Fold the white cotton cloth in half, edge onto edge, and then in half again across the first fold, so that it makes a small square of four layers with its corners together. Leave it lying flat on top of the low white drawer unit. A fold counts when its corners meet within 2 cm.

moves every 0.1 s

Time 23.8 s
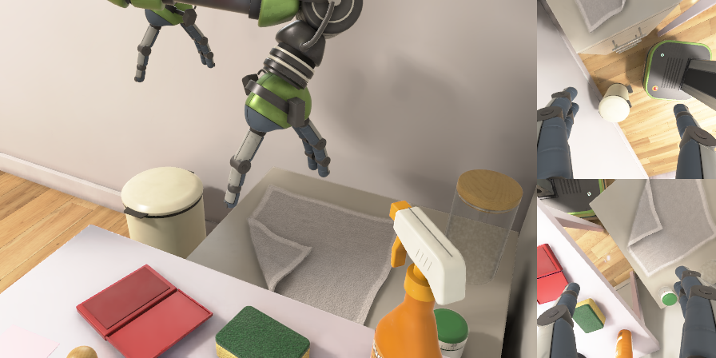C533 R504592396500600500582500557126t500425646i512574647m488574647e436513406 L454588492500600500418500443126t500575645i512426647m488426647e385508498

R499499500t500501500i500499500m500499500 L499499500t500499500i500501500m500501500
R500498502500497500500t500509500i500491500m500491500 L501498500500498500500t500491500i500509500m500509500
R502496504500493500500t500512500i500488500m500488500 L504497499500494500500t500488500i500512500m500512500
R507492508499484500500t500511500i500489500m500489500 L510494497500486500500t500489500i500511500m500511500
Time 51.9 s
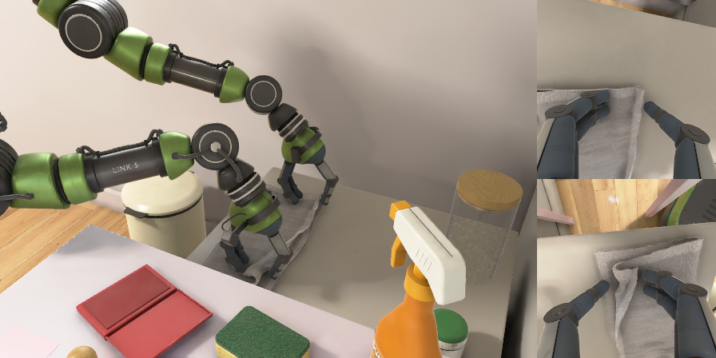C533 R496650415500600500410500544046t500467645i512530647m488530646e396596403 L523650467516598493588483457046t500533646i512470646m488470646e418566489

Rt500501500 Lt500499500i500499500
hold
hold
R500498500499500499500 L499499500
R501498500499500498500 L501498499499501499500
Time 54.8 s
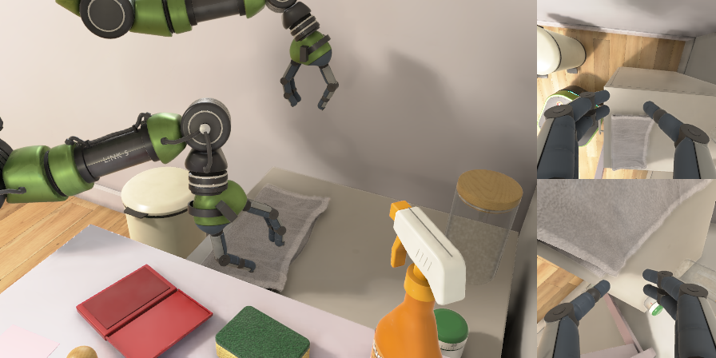C533 R498637410557582503569450553045t500469646i512530646m488530646e394596403 L523614509500600500589500455045t500532645i512469646m488470647e421563506

R490500501532546502500
R490500501532546504500
R490500501531546506500
R490500501530546508500
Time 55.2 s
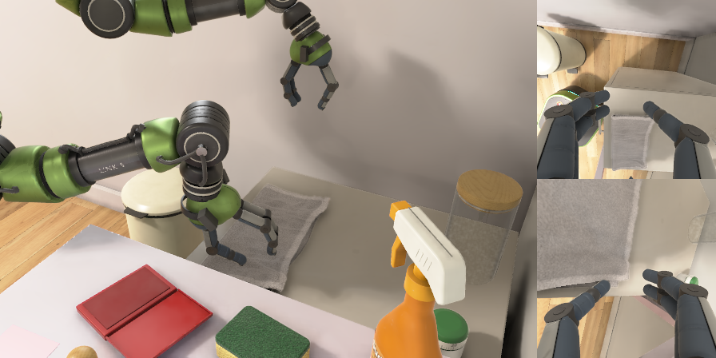C533 R495637410556583502583444495045t500469646i512530646m488530646e393596406 L523614509500600500589500455045t500532645i512469646m488470647e421563506

R491500501529546510500
R491500501527546512500
R491500501526547514500
R491501501524548515500
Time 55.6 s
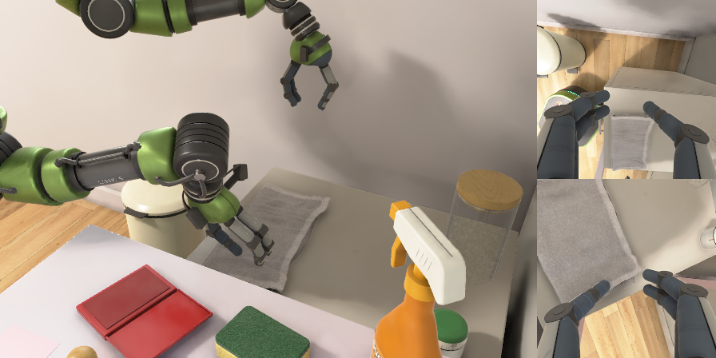C533 R492637410546589502568466434045t500469646i512530646m488530646e394596408 L523614509500600500589500455045t500532645i512469646m488470647e421563506

R491501501522549516500
R491501501519549517500
R491502502516550518500
R491502502512550519500
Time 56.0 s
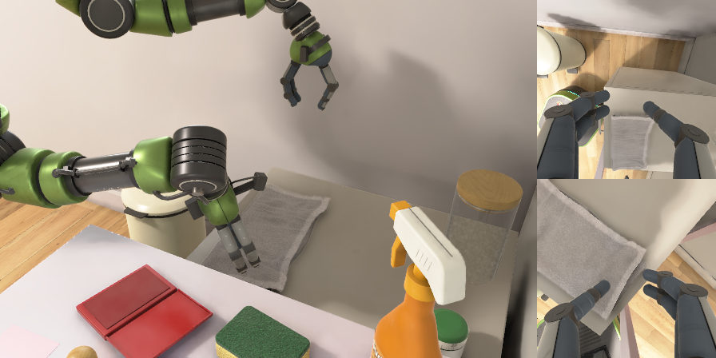C533 R490638411531595500533490406045t500469646i512530646m488530646e394596410 L523614509500600500589500455045t500532645i512469646m488470647e421563506

R491503502509551520500
R492503502507552520500
R492508502507547518500
R493516501508540514500
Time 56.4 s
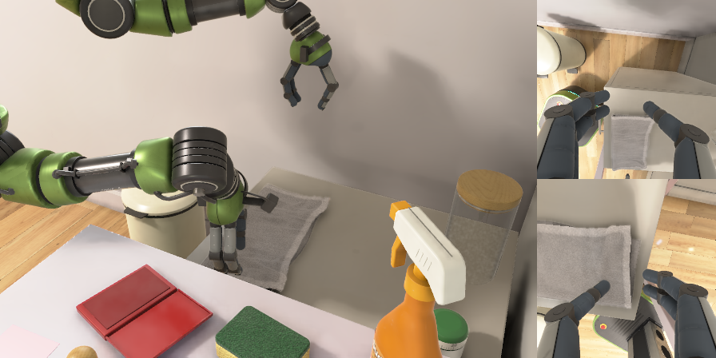C533 R487640411507600498474500403045t500469646i512530646m488530646e394596409 L523614509500600500589500455045t500532645i512469646m488470647e421563506

R495521501508528509500
R496521500506516504500
R498515500
R498509500
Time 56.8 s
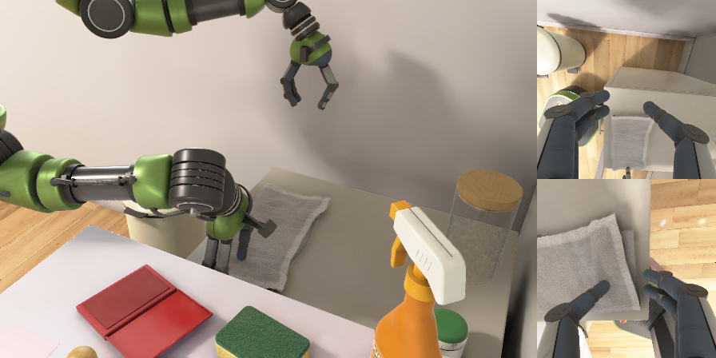C533 R486646411502600504457504410045t500469646i512530646m488530646e393596410 L523614509500600500589500455045t500532645i512469646m488470647e421563506

hold
hold
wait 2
L499498500
R499500500e501496500 L499495500e501495500
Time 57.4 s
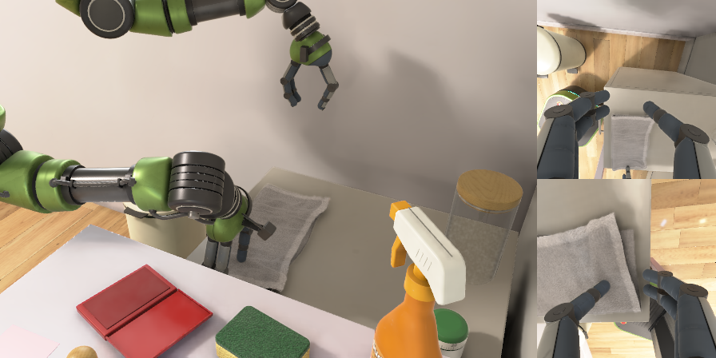C533 R486647411502600504456505410045t500469646i512530646m488530646e392596410 L523614509500600500589500455045t500532645i512469646m488470647e421563506

Re501492500 L499490500e501490500
Re501486500 L499485500e501485500
Re501482500 L499481500e501480500
Re501478500 L499477500e501477500
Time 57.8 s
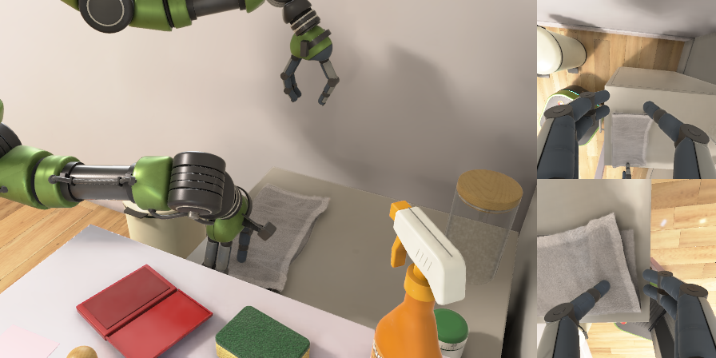C533 R486647411502600504456505410045t500469646i512530646m488530646e392592410 L523610509500600500589500455045t500532645i512469646m488470647e422559506

Re502475500 L498475501e501474501
Re502474500 L498473501e501472501
Re503474500 L498474501e501472501
Re503476499 L499475500e501474500
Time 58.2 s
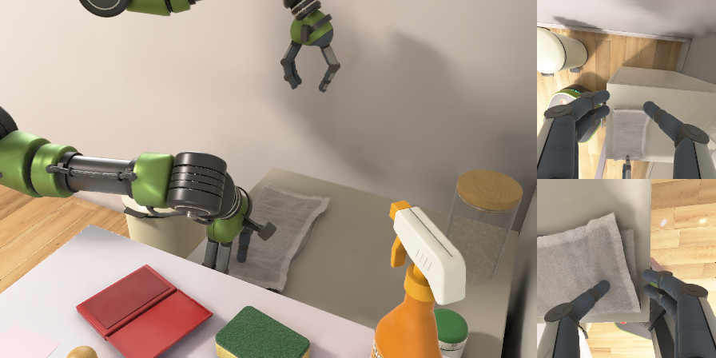C533 R486647411502600504456505410045t500469646i512530646m488530646e393584410 L523602509500600500589500455045t500532645i512469646m488470647e421551506

R499499500e503478499 L499477500e501477500
Re503482499 L499481500e501480500
R500498500 L499485500e501485500
Le501491500
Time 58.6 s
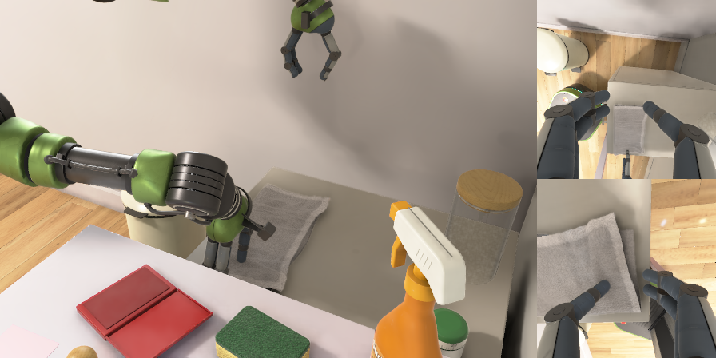C533 R486647411502600504456505410045t500469646i512530646m488530646e393578410 L523597509500600500589500455045t500532645i512469646m488470647e422545506

hold
hold
hold
R499499500501498500500t500493500i500507500m500507500
R499499500501495499500t500485500i500515500m500515500
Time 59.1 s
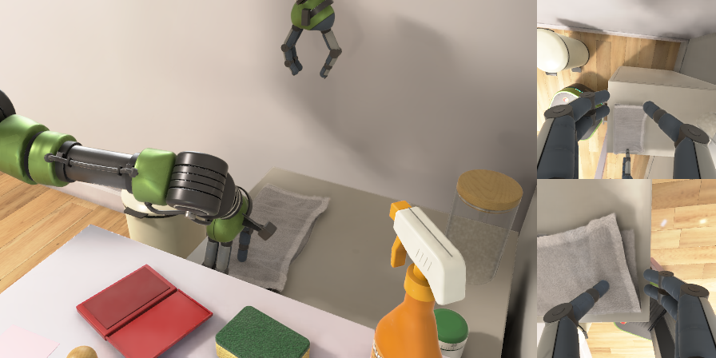C533 R486647411502600504457505410051t500465646i512533647m488533646e394577410 L523595509500600500589500455045t500532645i512469646m488470647e422544506

R500498500501490499500t500481500i500519500m500519500
R500498501500485500500m500514500
R501498501500481500500
R501498501500479500500
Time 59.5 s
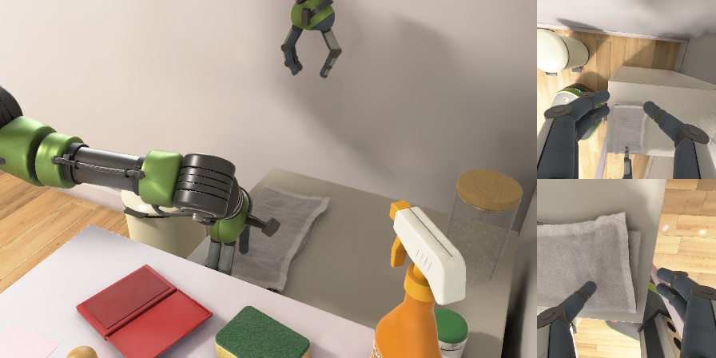C533 R486647411502600505472505404083t500449646i512549647m488549646e396578410 L523595509500600500589500455045t500532645i512469646m488470647e422544506

R501498501500478500500
R501498501500478500500
R500498501499478500500
R501498500499478500500
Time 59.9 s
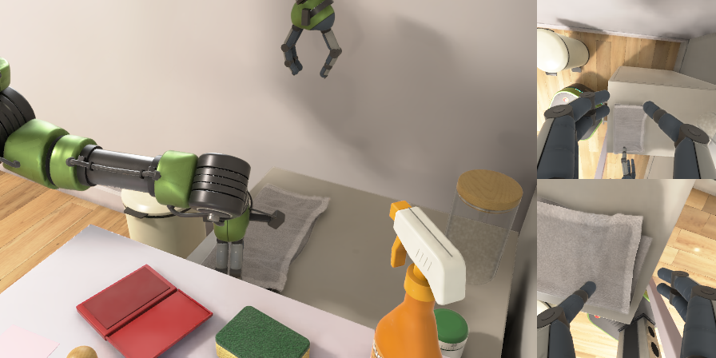C533 R487647412501600505496505400084t500449646i512550647m488550646e401579409 L523595509500600500589500455045t500532645i512469646m488470647e422544506

R500498500499478500500
R501498500499478500500
R501498501500478500500
R501499501500478500500
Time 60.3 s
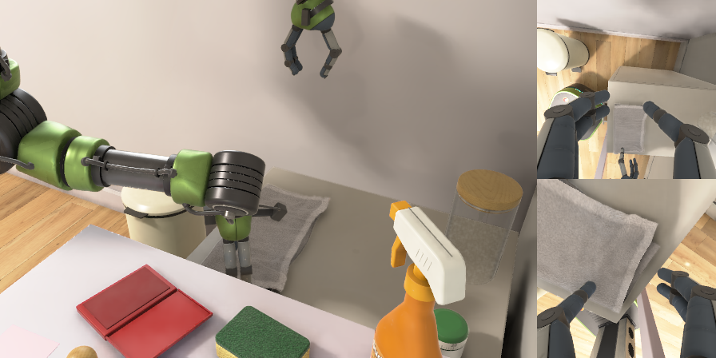C533 R487646412500600504519504402084t500449646i512550647m488550646e406579407 L523595509500600500589500455045t500532645i512469646m488470647e422544506

R501498501500478500500
R500499501499479500500
R501499501499479500500
R501500501499479500500
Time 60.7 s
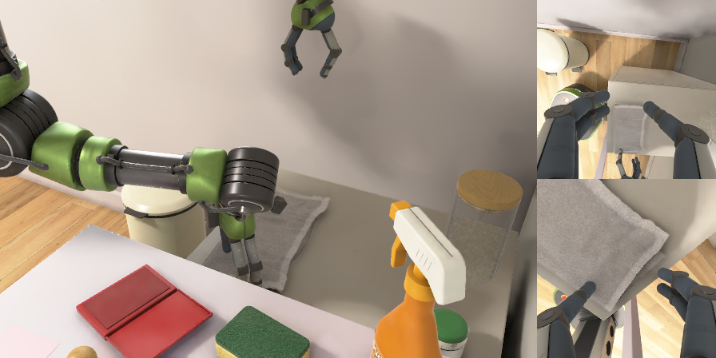C533 R488646412499600503542503409084t500449646i512550647m488550646e410579407 L523595509500600500589500455045t500532645i512469646m488470647e422544506

R501503501500483500500
R500507500500488500500
R499509500
R499509500
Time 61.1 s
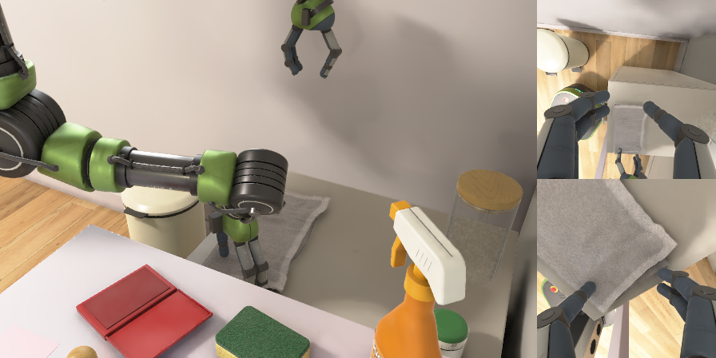C533 R488649412498600503553503415084t500449646i512550647m488550646e413579406 L523595509500600500589500455045t500532645i512469646m488470647e421544506

R499508500
R499507500
R499506500
hold
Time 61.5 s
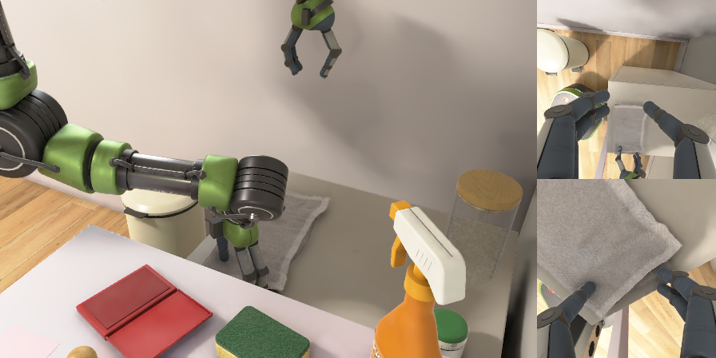C533 R488651412499600503554503416084t500449646i512550647m488550646e414579406 L523595509500600500589500455045t500532645i512469646m488470647e421544506

hold
hold
R499500500
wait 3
R499500501
hold
hold
Rt500499500i500501500m500502500
hold
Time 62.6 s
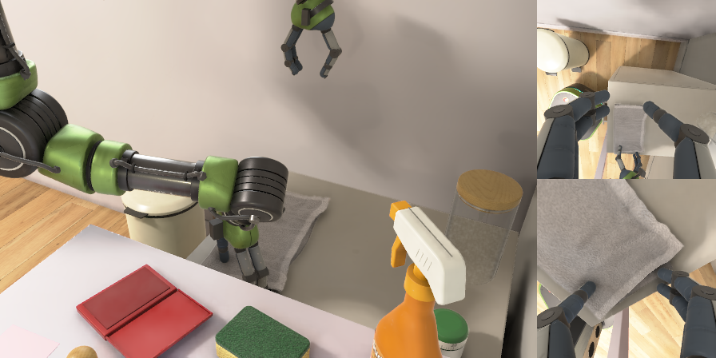C533 R488652412499600503553503416085t500448646i512550646m488551646e414579406 L523595509500600500589500455045t500532645i512469646m488470647e422544506

R498500501500499500500t500497500i500503500m500502500
R498500501500498500500
R497500501500497500500t500496500i500504500m500502500
R497500501500497500500i500504500m500502500
R497500500500497500500t500496500i500505500m500503500
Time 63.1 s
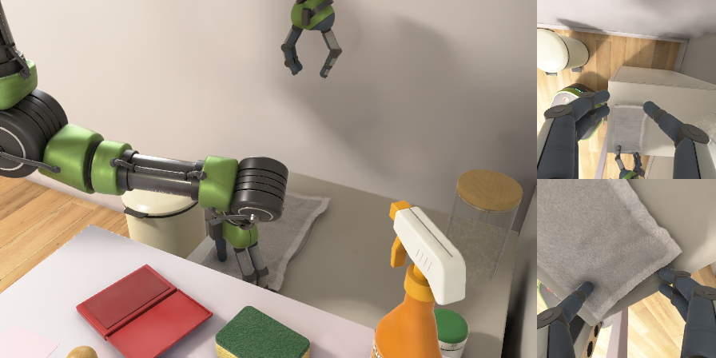C533 R488652412498600503555503417091t500445646i512553647m488552646e414579406 L523595509500600500589500455045t500532645i512469646m488470647e422544506

R497499500500497500500
R497499500500497500500t500496499i500505500m500503500
R497500501
R498500501500498500500
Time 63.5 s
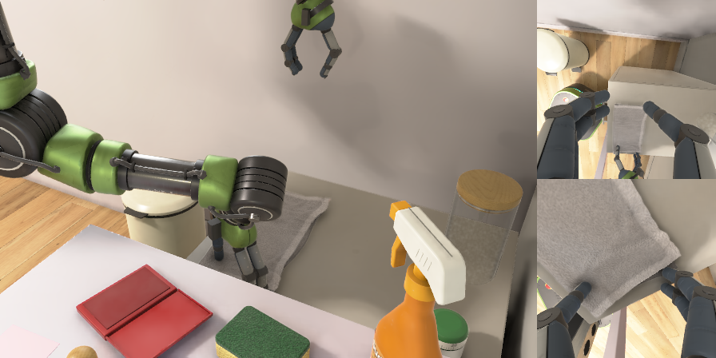C533 R487652412498600503558503419097t500442645i512557647m488555647e414579406 L523595509500600500589500455045t500532645i512469646m488470647e422544506

Rt500499500
Ri500501500
R499499500500499500500t500501500
hold
Ri500500499
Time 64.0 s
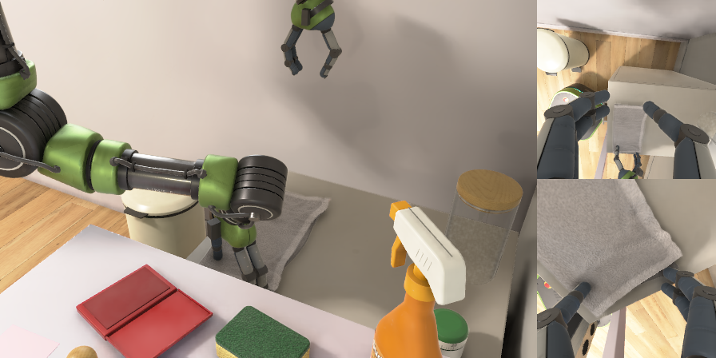C533 R487652413498600503559503419098t500442645i512558647m488556647e414579406 L523595509500600500589500455045t500532645i512469646m488470647e422544506

Rt500501501
Rt500499501i500501500m500502500
R498500501500499500500
R497500501500498500500t500499500
Ri500501500
R497499500
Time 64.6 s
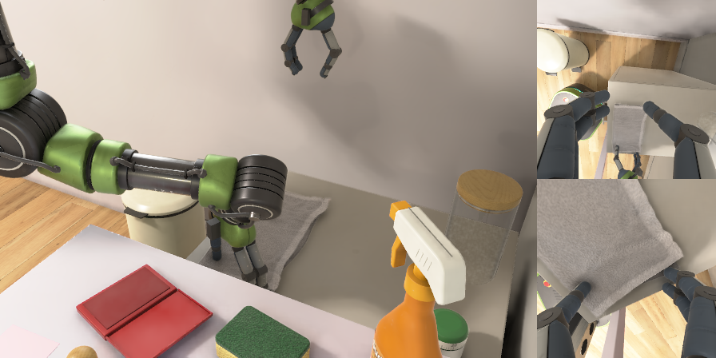C533 R486652413498600503560503420099t500441646i512559646m488557647e414579406 L523595509500600500589500455045t500532645i512469646m488470647e422544506

R498495500
R498490500500501500500
R499486500500505500500
R499484500500510500500t500503500i500495500m500496500
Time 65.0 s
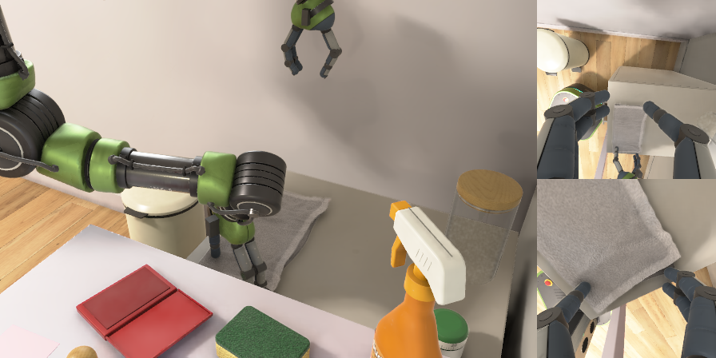C533 R486650413498600503560503420100t500441646i512559646m488557647e413579406 L523595509500600500589500455045t500532645i512469646m488470647e422544506

R499487499500515500500t500511500i500488500m500488500
R499491499500519500500t500512500i500487500m500488500
R499495499501522500500t500511500i500488500m500488500
R499497499501523500500t500511500i500488500m500488500
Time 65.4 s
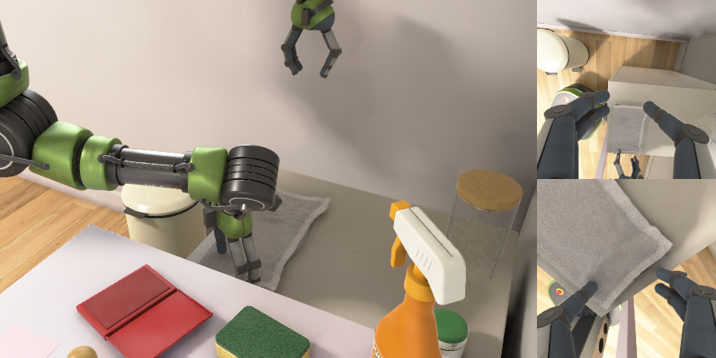C533 R486647412498600503544503410076t500453646i512546646m488545647e410579407 L523595509500600500589500455045t500532645i512469646m488470647e422544506

R499499499501523500500t500512500i500488500m500488500
R499500499500523500500t500512500i500488500m500488500
R499500499500523500500t500506499i500495500m500495500
R499500499500524500500t500520495i500484497m500484497
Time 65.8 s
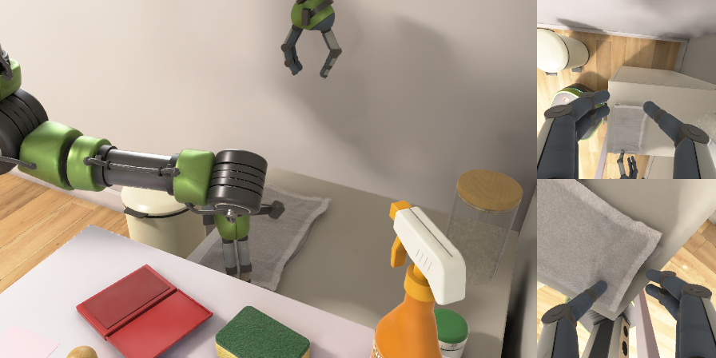C533 R486647412499600504520504402051t500465646i512533646m488533647e406579407 L523595509500600500589500455045t500532645i512469646m488470647e422544506

R499500499501524499500t500503500i500498500m500498500
R499500499501523499500t500514497i500489498m500489498
R499500499501523499500t500494502i500504501m500504501
R499500499500523500500i500503501
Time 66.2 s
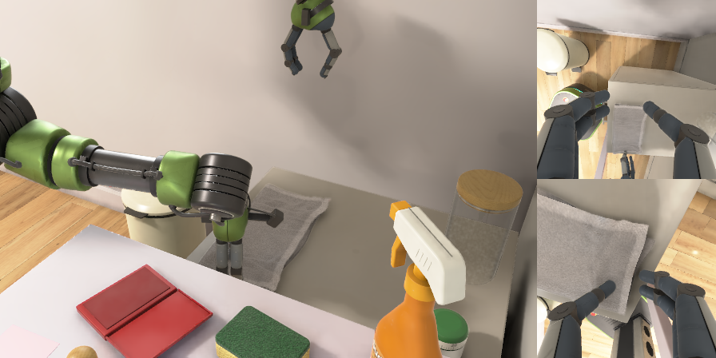C533 R486647412500600505498505400031t500477644i512525645m488524645e401579409 L523595509500600500589500455045t500532645i512469646m488470647e422544506

R499500499500523500500
R499501499500523500500
R499500499500522499500
R499500499500520499500
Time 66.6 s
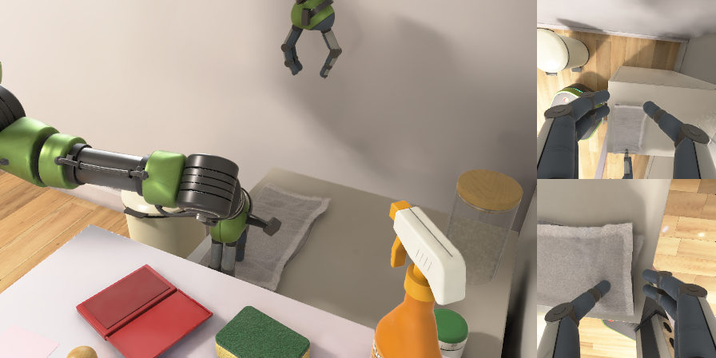C533 R486647411501600505473505404043t500469645i512529646m488529646e397578410 L523595509500600500589500455045t500532645i512469646m488470647e422544506

R499500500500515499500
R499499500500510500500
R499499500500506500500
R499499500
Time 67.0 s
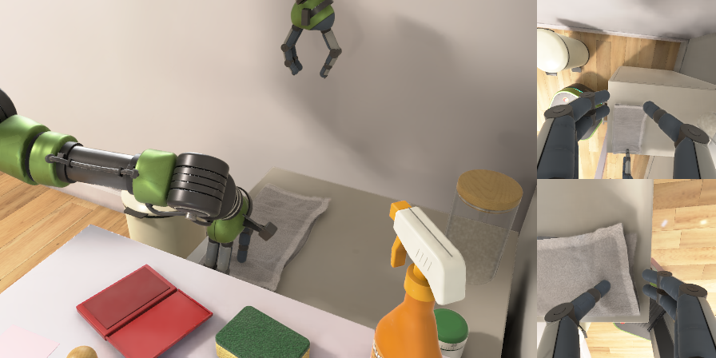C533 R486647411502600505458505409043t500469645i512530646m488529646e394577410 L523595509500600500589500455045t500532645i512469646m488470647e422544506

hold
hold
hold
R499499500500497499500t500491500i500509500m500509500
R500499500500493499500t500483500i500517500m500517500
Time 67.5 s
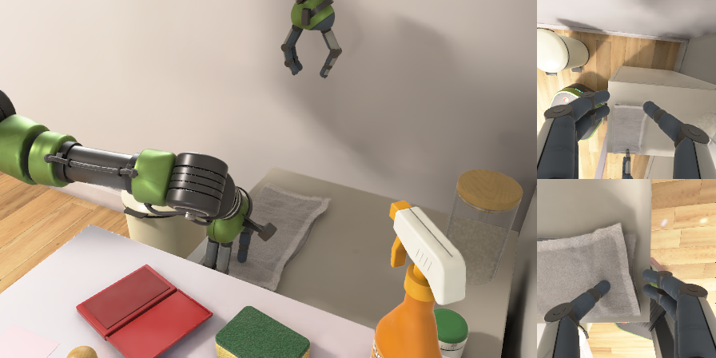C533 R486647411502600505456505410044t500469645i512530646m488530646e394577410 L523595509500600500589500455045t500532645i512469646m488470647e422544506

R500499500500487500500t500482500i500518500m500518500
R501499500500482500500
R501499500500478500500
R501499500500477500500
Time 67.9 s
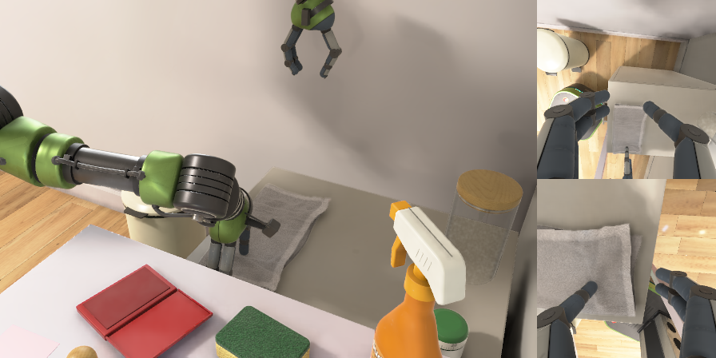C533 R486647411502600505472505404081t500450645i512548647m488548646e397578410 L523595509500600500589500455045t500532645i512469646m488470647e422544506

R501499501500476500500
R500499501500476500500
R500499501500475500500
R500499500500475500500
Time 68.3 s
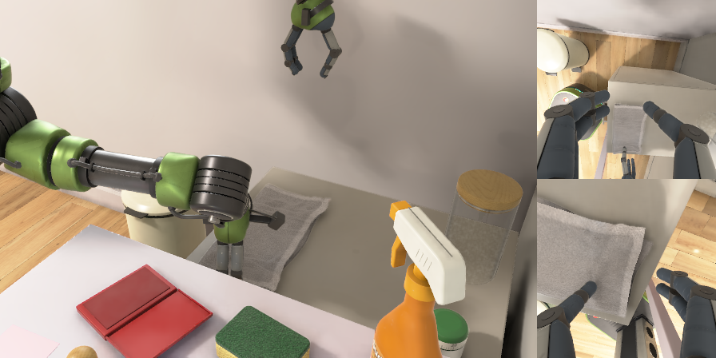C533 R487647411501600505498505400082t500450645i512549647m488549646e402579408 L523595509500600500589500455045t500532645i512469646m488470647e422544506

R501499500500476500500
R501499500500476500500
R501499500500476500500
R501499500500475500500
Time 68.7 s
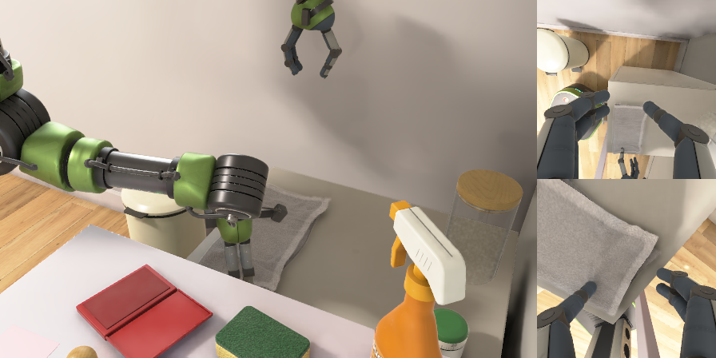C533 R487647411500600505524505403082t500450645i512549647m488549646e408579407 L523595509500600500589500455045t500532645i512469646m488470647e422544506

R501499501500475500500
R501500501500476500500
R500503501500480501500
R500506500500484500500
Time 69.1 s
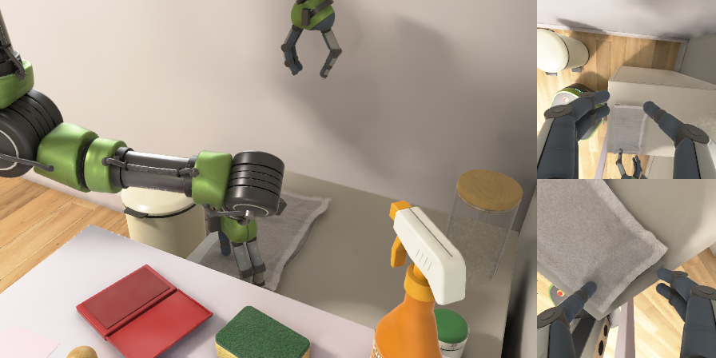C533 R488648411498600505548505413082t500450645i512549647m488549646e413579406 L523595509500600500589500455045t500532645i512469646m488470647e422544506

R499509500500490500500
R500510500
R500509500499498500500
R499507500
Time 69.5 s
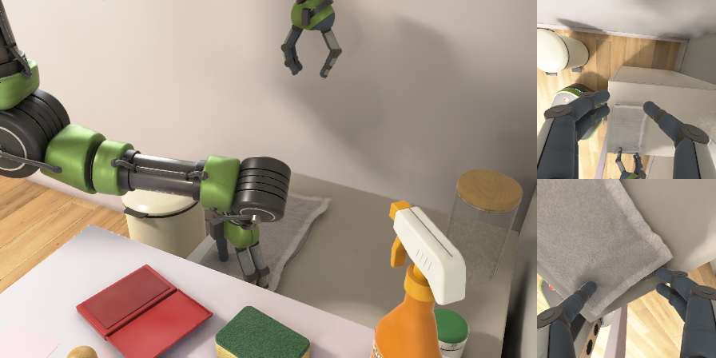C533 R488651411498600504556505417082t500450645i512549647m488549646e415579406 L523595509500600500589500455045t500532645i512469646m488470647e421544506

hold
R499502500500500500500t500498500i500502500m500502500
R498500500500499500500
R498500501t500497500i500504500m500503500
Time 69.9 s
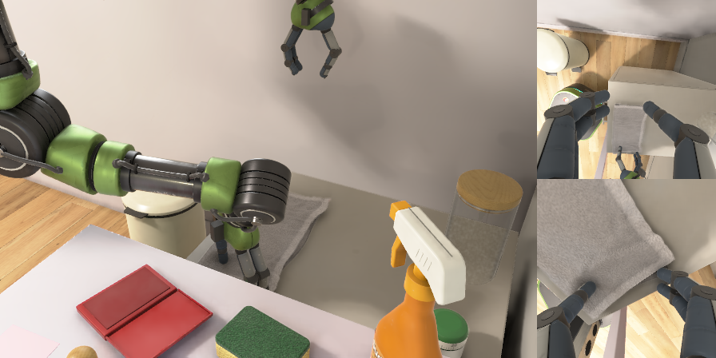C533 R488652411498600504557504418084t500449645i512549646m488550646e415579406 L523595509500600500589500455045t500532645i512469646m488470647e421544506

R497500501500498500500t500497500i500505500
R497500501500498500500t500495500i500506500m500504500
R497500501500498500500i500506500m500503500
R497500502500498500500t500495500i500507500m500504500
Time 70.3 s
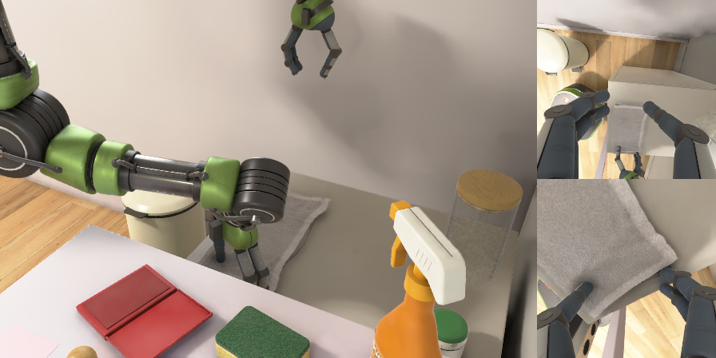C533 R487652412498600503558504419092t500444646i512554647m488553647e415579406 L523595509500600500589500455045t500532645i512469646m488470647e422544506

R496500502501498500500t500496500
R496500502501497500500t500495500i500507500m500503500
hold
R497500501500498500500
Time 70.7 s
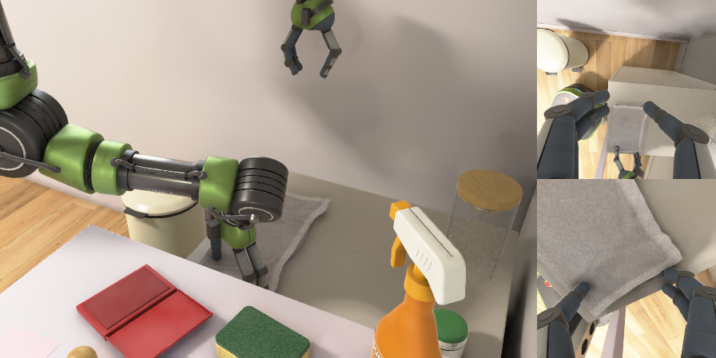C533 R487652412498600504560504420101t500440646i512559647m488556647e414579406 L523595509500600500589500455045t500532645i512469646m488470647e422544506

R498500501i500502500m500499500
Rt500506501i500496501m500495501
Rt500512501i500490501m500490501
Rt500518501i500485501m500487501
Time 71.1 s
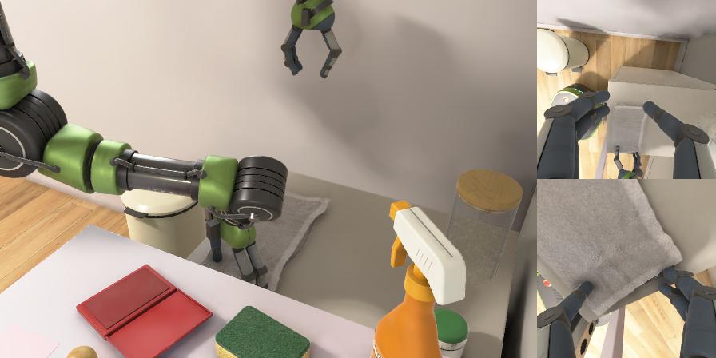C533 R486652412498600503561504421089t500447647i512556647m488550647e414579406 L523595509500600500589500455045t500532645i512469646m488470647e422544506

Rt500513500m500490500
Ri500491500m500494499
Rt500504499i500492499m500495499
Rt500503499m500495499
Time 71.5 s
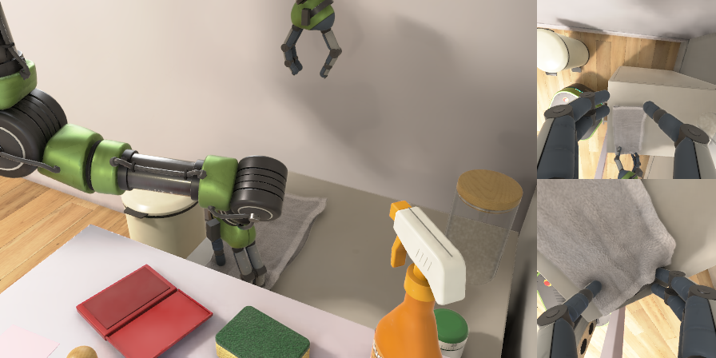C533 R486652412498600503561504421069t500457646i512545647m488541647e414579406 L523595509500600500589500455045t500532645i512469646m488470647e422544506

Rt500503499i500494500m500496500
Rt500503499i500495500m500496500
hold
Rm500498500
Rt500501500i500497500m500498500
hold
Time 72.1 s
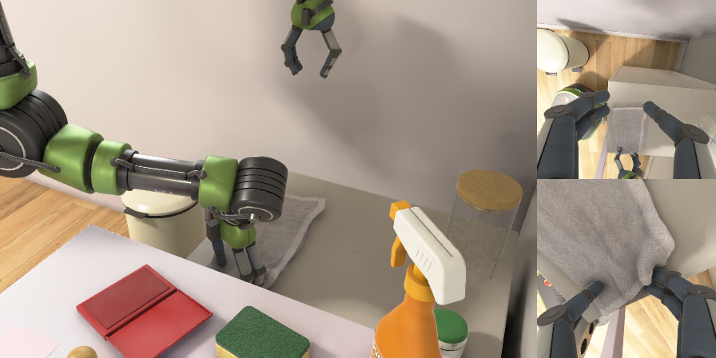C533 R486652412498600504561504421061t500460645i512540646m488536647e414579406 L523595509500600500589500455045t500532645i512469646m488470647e422544506

hold
Rm500499500
hold
Rt500499500i500500501m500501500
Rt500491501i500508501m500510501
Rt500483501i500517501m500520501
Rt500481500i500519500m500522500
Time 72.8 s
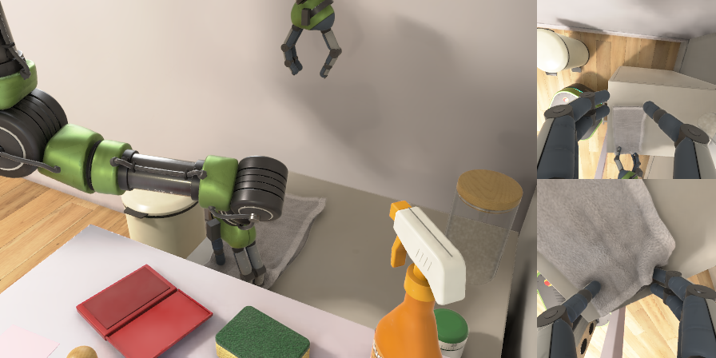C533 R486652412498600504561504421075t500452646i512544647m488544648e414579406 L523595509500600500589500455045t500532645i512469646m488470647e422544506

Rt500484499i500518499m500515499
Rt500489499i500514498
Rt500493499i500510498
Rt500498500
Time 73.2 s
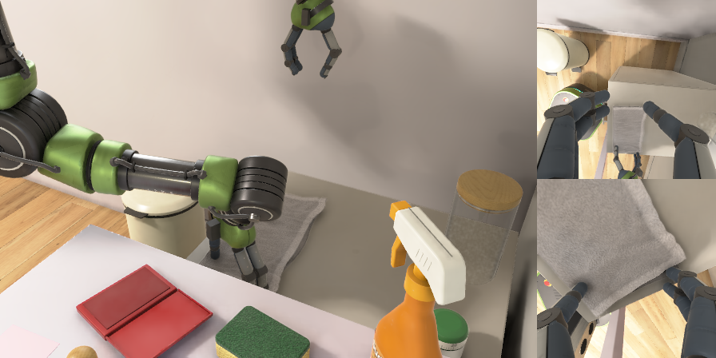C533 R486652412498600503561504421108t500436645i512562646m488559647e414579406 L523595509500600500589500455045t500532645i512469646m488470647e422544506

Rt500505501i500497501m500498500
R499499501t500513502i500489502m500493501
Rt500519502i500483502m500487501 L498499500
Rt500518501i500484502m500487501
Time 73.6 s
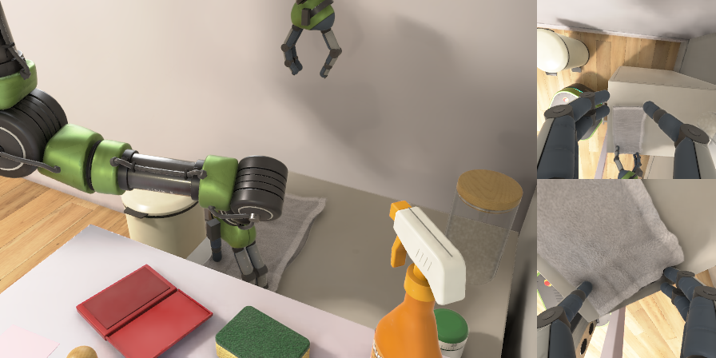C533 R486652412498600504561504421091t500447647i512556647m488553648e414579406 L523595509500600500589500455045t500532645i512469646m488470647e422544506

R499500501t500510500i500490501m500492500
Rt500504498i500493499m500496499
Rt500502499i500494499m500497499
R500500501t500501499i500494499m500497499
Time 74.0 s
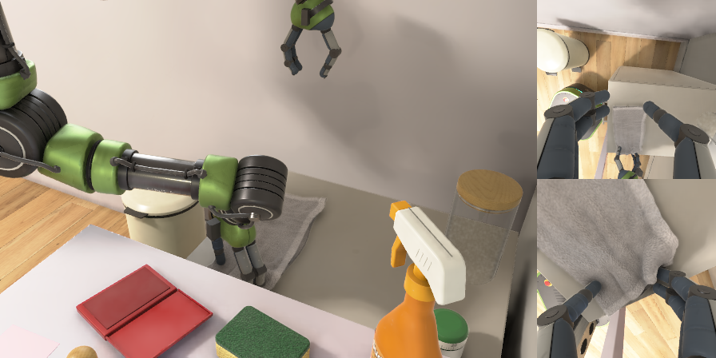C533 R486652413498600504561504421072t500456646i512547647m488544647e414579406 L523595509500600500589500455045t500532645i512469646m488470647e421544506

Rt500502499i500495499m500496499
Ri500496500
Ri500497500
Rt500502500i500497500m500498500
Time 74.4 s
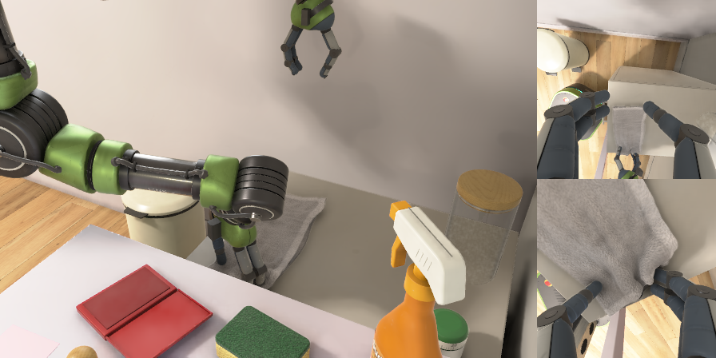C533 R487652413498600504561504421065t500458645i512541646m488540646e414579406 L523595509500600500589500455045t500532645i512469646m488470647e421544506

R499499501
hold
Rm500499500
Rm500499500
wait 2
R499500500t500497501i500502501m500502501
Rt500485503i500515503m500515503
R500500501t500471501i500524502m500525502
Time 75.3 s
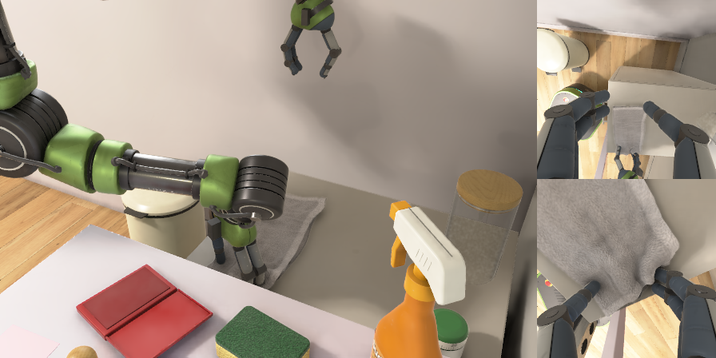C533 R487652413498600504561504421080t500450647i512547648m488547649e414579406 L523595509500600500589500455045t500532645i512469646m488470647e421544506

Rt500471499i500526500m500527500
Rt500477496i500525497m500521498
Rt500485496i500521495m500513498
Rt500490496i500516495
